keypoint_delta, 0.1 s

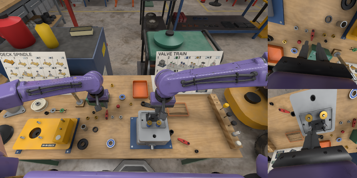R 115 512 252, 0 100 0, -100 0 0, 5. L -174 584 318, 0 100 0, -100 0 -6, 28. Base. Camera 715, 0 80 60, 100 0 0

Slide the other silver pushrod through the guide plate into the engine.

R500518499496500500505500500 L500500500 B500500500
